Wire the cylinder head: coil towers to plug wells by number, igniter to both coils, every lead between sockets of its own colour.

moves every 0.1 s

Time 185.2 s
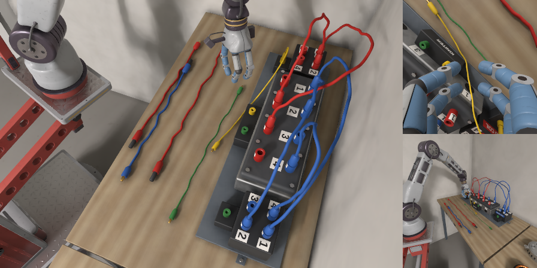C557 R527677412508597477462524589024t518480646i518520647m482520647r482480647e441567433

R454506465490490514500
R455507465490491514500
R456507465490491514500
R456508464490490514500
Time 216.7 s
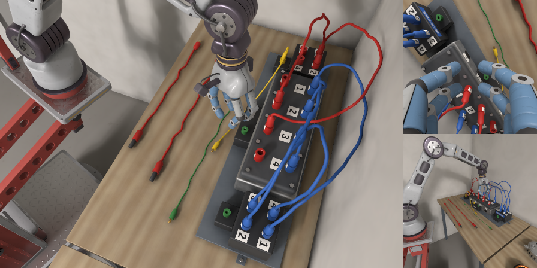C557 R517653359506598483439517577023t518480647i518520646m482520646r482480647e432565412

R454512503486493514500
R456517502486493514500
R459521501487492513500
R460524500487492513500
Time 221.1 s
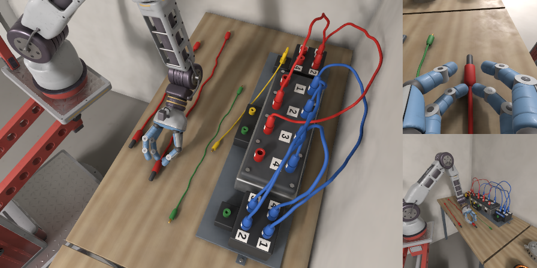C557 R471705359469555423408502539032t518475646i518524646m482510644r482490644e458582417

R498476499505501488500
R498472498507502484500
R501473498508502482500
R507475497509503482500
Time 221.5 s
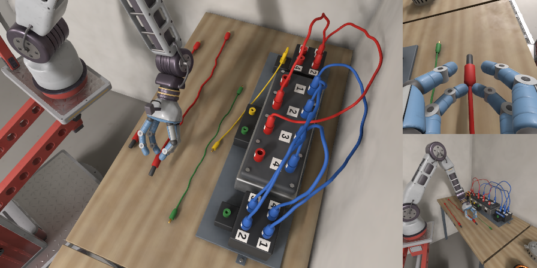C557 R472695359481568429411519542032t518475646i518524646m482510644r482490644e443570418

R513477497509504482500
R517480496509505482500
R518481496508505482500
R519483496508506482500
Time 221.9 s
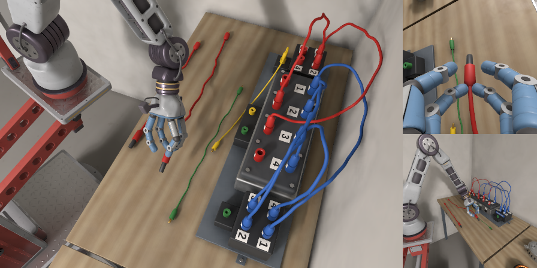C557 R479687357495578438421535551032t518475646i518524646m482510644r482490644e430563419

R519483497509506482500
R519484497509507483500
R520484497509508483500
R521485498510508483500
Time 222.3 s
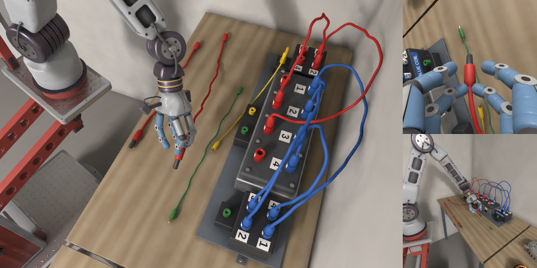C557 R487681356509584447438546563032t518475646i518524646m482510644r482490644e423560419

R521484498510509484500
R521485498510509485500
R522485498510510485500
R522486498510511485500
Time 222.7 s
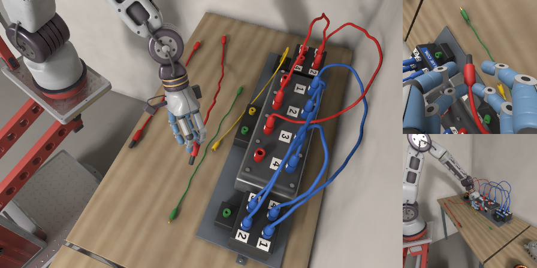C557 R496675355521587456458549577032t518475646i518524646m482510644r482490644e419559418

R522486499510511486500
R522486499510511486500
R523486499511512487500
R524487499511513488500
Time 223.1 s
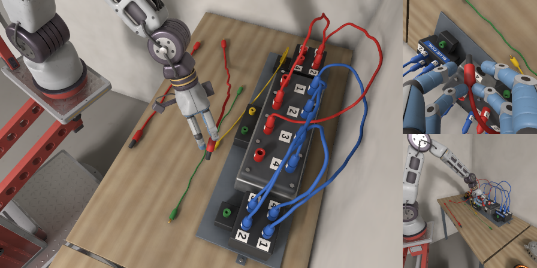C557 R506669354531588464481543588032t518475646i518524646m482510644r482490644e419559417

R524487499511513488500
R524488498511513488500
R525488498512513489500
R526489498512513490500
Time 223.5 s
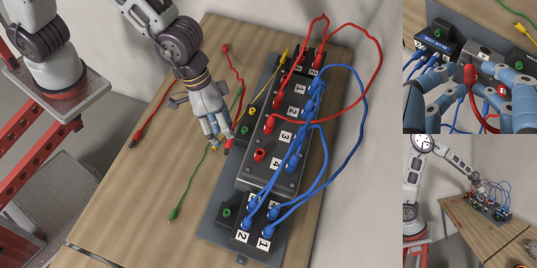C557 R516664354539587470504530595032t518475646i518524646m482510644r482490644e422560415

R526489498512514491500
R527491497512514491500
R527492497513514492500
R527494496512514493500
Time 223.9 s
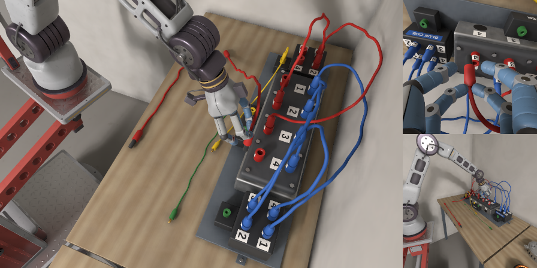C557 R527660352544587477526513596032t518475646i518524646m482510644r482490644e426563412

R525497496512513494500
R520500497509510495500
R513501497506507497500
hold
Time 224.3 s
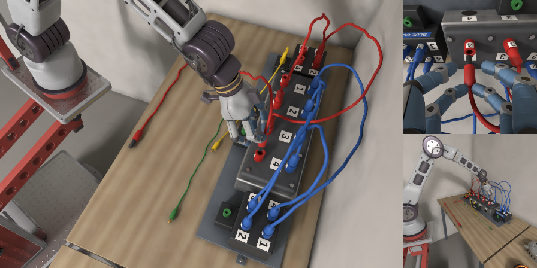C557 R534660351546586480539501592032t518475646i518524646m482510644r482490644e431566409

R502500499501501499500
hold
R500500500
hold
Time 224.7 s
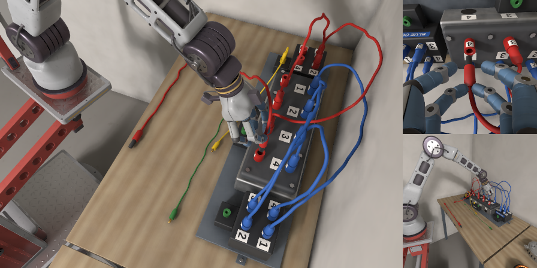C557 R534660350547586480539500592032t518475646i518524646m482510644r482490644e432566408

hold
hold
hold
R500502501
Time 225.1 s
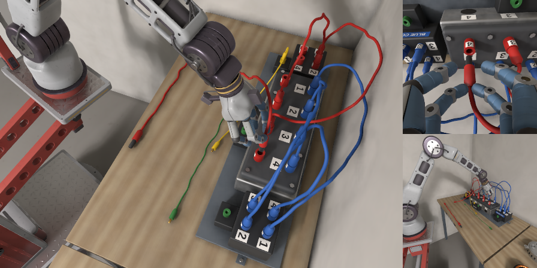C557 R534660351547586480539500592032t518475646i518524646m482510644r482490644e432566408

R500504501
R500506501
R500507501
R500508501
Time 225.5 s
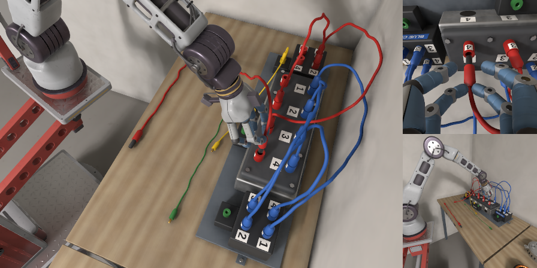C557 R534663351547586480539500592032t518475646i518524646m482510644r482490644e432566408

R500508500
R500511500
R500514500501500501500
R500516500
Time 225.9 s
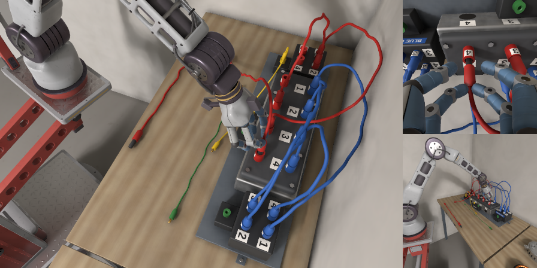C557 R535667351547586480539500592032t518475646i518524646m482510644r482490644e434567407

R499516500
R500516500500500500500
R499515501
R500516501
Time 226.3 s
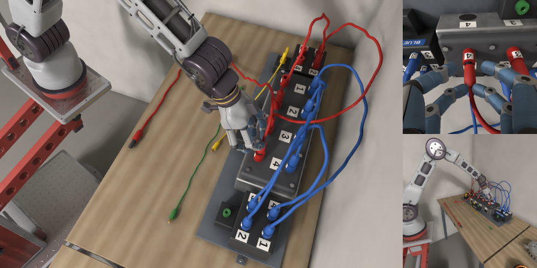C557 R534670351548585480539500592032t518475646i518524646m482510644r482490644e435568407

R499518501
R500516500
R499516501
R499516501
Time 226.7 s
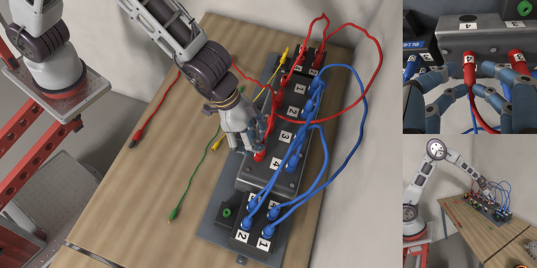C557 R535671351549585479540500592032t518475646i518524646m482510643r482489643e435569406

R499515501
R499509501
R499504501
R499500501
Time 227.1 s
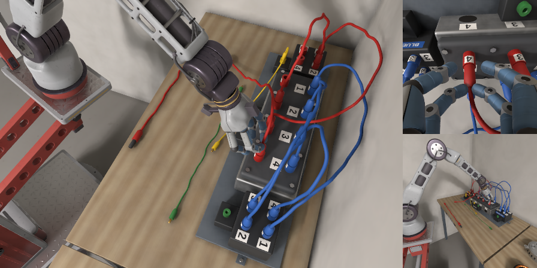C557 R535671351548586480539500592032t518475646i518524646m482510644r482489644e435569406

R499497501
hold
hold
hold
Rt500499501i500502501m500519503r500482503
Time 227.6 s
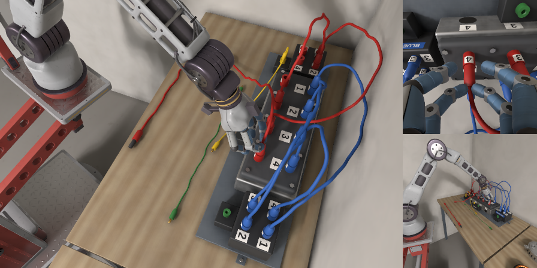C557 R535671351546586480539500592032t518475646i518524646m482509644r482489644e435569406

Rt500497501i500504501m500525503r500476503
Rt500497500i500504500m500528502r500473502
Rm500510501r500490501
Rm500499500r500501500
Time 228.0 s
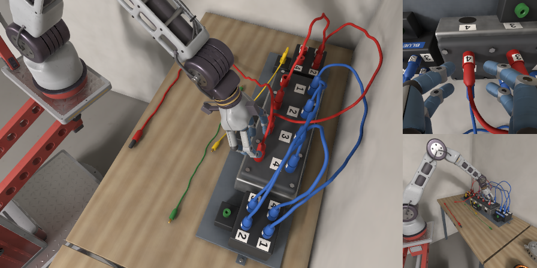C557 R534671351546586480539500592039t518472647i518528647m482534647r482466647e435568407

Rm500494500r500506500
R499500500
R498499501
R494499502
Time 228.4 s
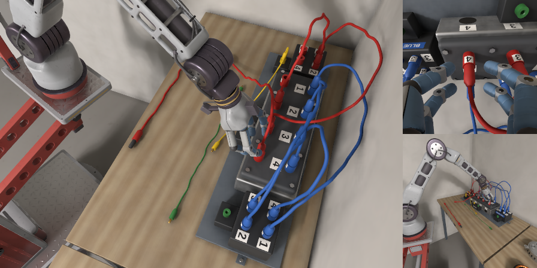C557 R534671351546586480539500592040t518472646i518528646m482528647r482471647e435568407

R489498504
R482497509502502502500
R475495517505505504500
R477497528509508507500
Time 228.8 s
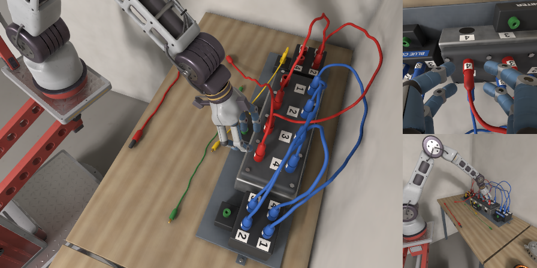C557 R528669355544588482542498591040t518472646i518528646m482528647r482472647e430565409

R485500538511510509500
R495505545513512510500
R498506548513512510500
R500507547513512510500
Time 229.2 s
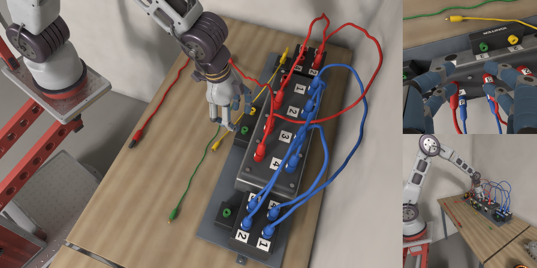C557 R524670372531595491556489582040t518472646i518528646m482528647r482472647e430564415

R501507547513512510500
R503507547514512510500
R503507547514512510500
R503507546514512510500
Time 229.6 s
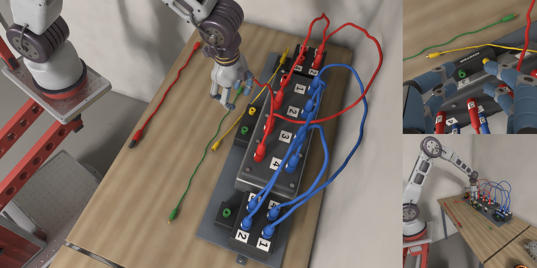C557 R525673392518598505571483568040t518472646i518528646m482528647r482472647e436566418

R504508546513512510500
R504507546513512510500
R504508546514512510500
R504508545514512510500
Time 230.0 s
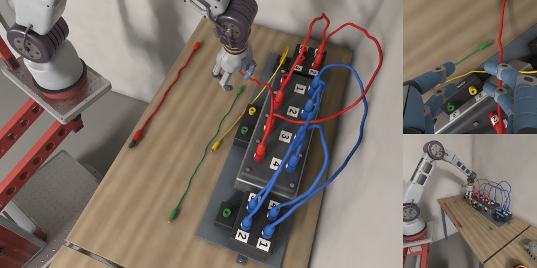C557 R527676411507597521584483551040t518472646i518528646m482528647r482472647e442569421

R504509545514512510500
R504509545513512509500
R504509544513512509500
R504510544513512509500
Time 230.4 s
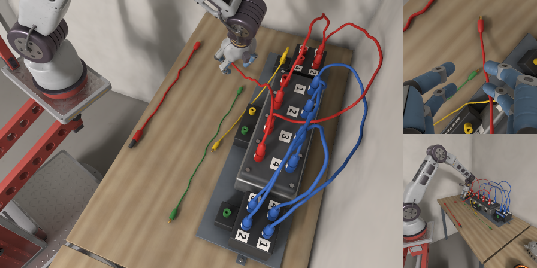C557 R529680430500592538593486533040t518472646i518528646m482528647r482472647e449573423

R504511544514512510500
R504512543514512510500
R504513542514512510500
R503513535512511508500
